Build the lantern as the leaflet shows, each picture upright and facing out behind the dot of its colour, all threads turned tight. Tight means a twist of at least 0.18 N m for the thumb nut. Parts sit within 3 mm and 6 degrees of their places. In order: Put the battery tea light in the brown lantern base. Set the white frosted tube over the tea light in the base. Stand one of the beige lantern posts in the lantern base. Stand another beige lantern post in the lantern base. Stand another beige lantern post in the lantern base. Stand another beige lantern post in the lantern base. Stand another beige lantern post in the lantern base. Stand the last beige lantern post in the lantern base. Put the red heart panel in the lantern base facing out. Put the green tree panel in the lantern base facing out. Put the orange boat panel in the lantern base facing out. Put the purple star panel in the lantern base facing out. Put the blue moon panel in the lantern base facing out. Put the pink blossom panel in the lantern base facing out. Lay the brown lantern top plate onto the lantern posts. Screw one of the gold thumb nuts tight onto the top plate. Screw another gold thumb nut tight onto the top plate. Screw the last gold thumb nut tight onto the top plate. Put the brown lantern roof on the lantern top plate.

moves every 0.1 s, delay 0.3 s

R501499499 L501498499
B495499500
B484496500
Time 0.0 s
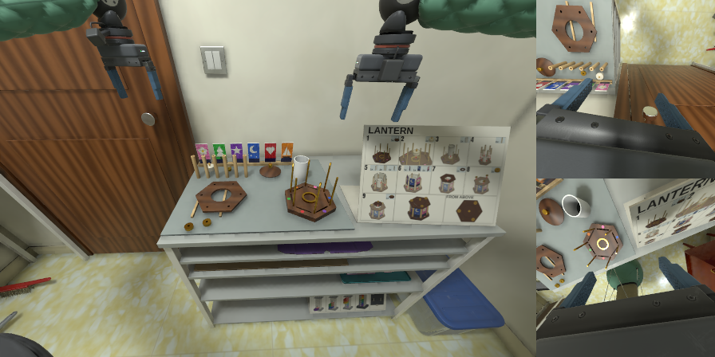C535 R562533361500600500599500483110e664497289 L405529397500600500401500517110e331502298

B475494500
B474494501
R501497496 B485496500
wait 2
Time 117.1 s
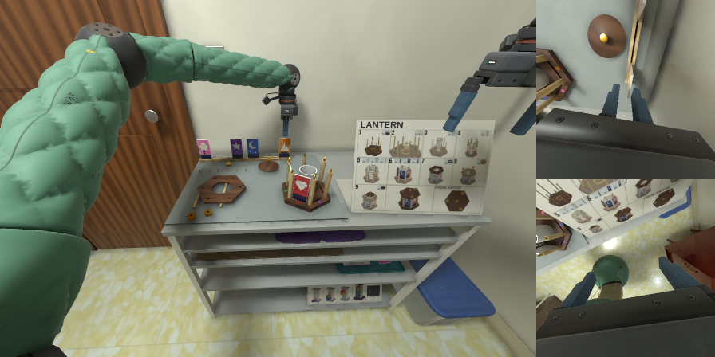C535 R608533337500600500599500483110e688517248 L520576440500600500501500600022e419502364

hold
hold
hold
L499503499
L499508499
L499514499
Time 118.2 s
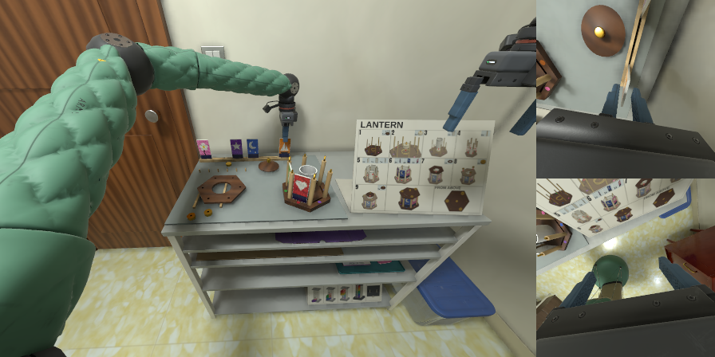C535 R608533337500600500599500483110e688517248 L520585440500600500496500600022e419505365

hold
hold
L499498499501500500478
hold
hold
hold
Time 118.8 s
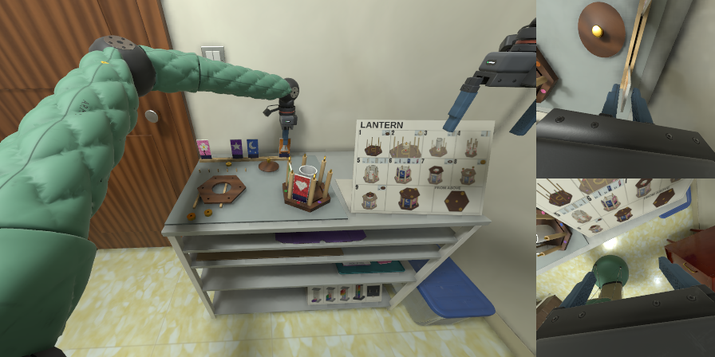C535 R608533337500600500599500483110e688517248 L520586440500600500496500600022e419506366

hold
hold
L499497498
L499491498
L499483498499501499500
L499473497499507499500e506498500
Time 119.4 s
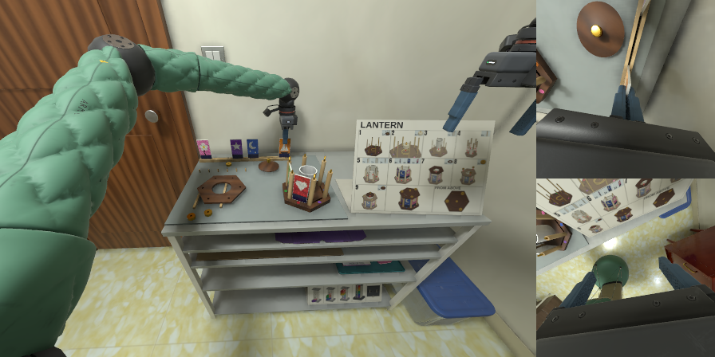C535 R608533337500600500599500483110e688517248 L520586440500600501496499600003e419505365

L499467493499516500500e505495499
L501469481500530501500e499496498
L503475469500543500500e492500498
L503476463500549500500e490501498
L503476462500549500500e491501499
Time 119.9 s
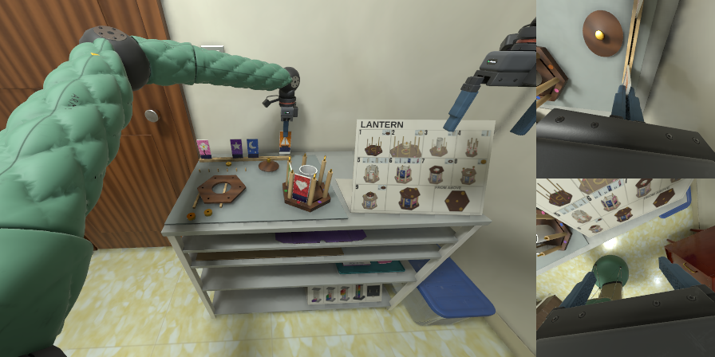C535 R608533337500600500599500483110e688517248 L520574438500600500514500599003e417501363

L504476461499551500500e492502499
L504476462499550500500e493503500
L505476462500550500500e496504501
L504476461500551500500e495504500
L503477462499549500500e497504501
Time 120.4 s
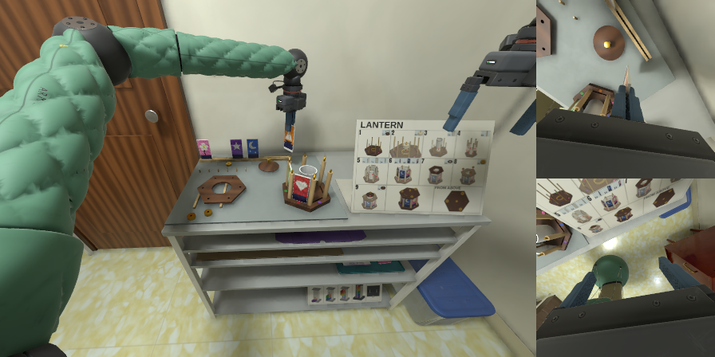C535 R608533337500600500599500483110e688517249 L523562418500600500588500548003e409499361

L503476462499549500500e498503501
L504478464499547500500e500504502
L503482468500543500500e502506503
L502491477500537500500e502509505
L500502486499530500500e503513507
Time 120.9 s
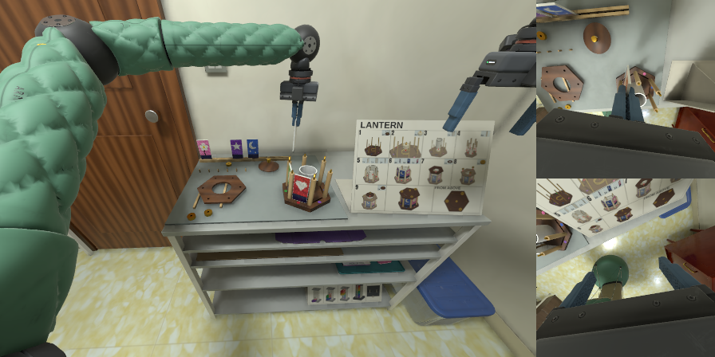C535 R608533338500600500599500483110e688518249 L526549398500600500590500456003e404499359

L499511493499520500500e503514507
L499515497500510500500
L499512498
L499507499
L499502499
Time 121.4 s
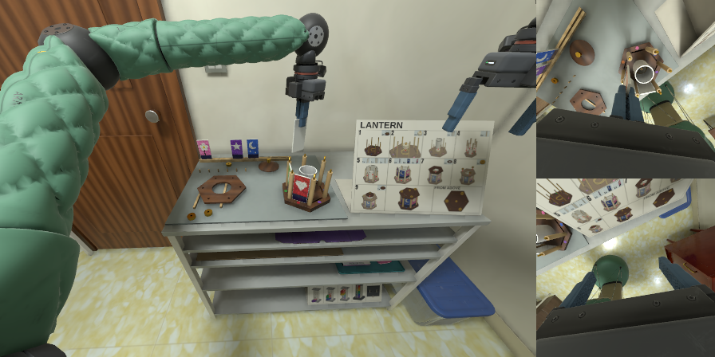C535 R608533338500600500599500483110e688517249 L527550389500600499553500415003e403503361

L499500499
hold
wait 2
L499501499500500499500
L500504500501500499500
L499510500501500499500
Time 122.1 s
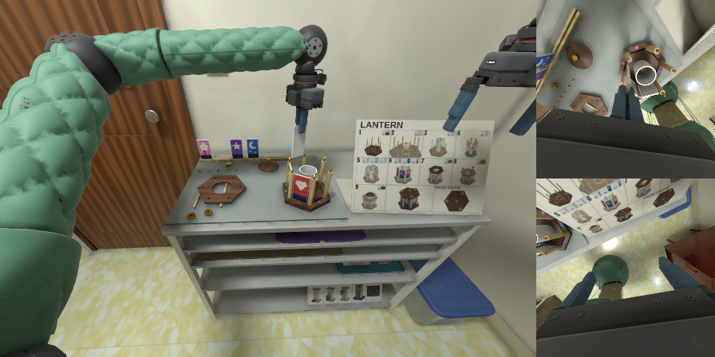C535 R608533338500600500599500483110e688517249 L527553389500600500552500415003e403505361

L499518499e502511505
L499529499e503515507
L499536499e503519508
L499536499e503520508
L499532499e503519507
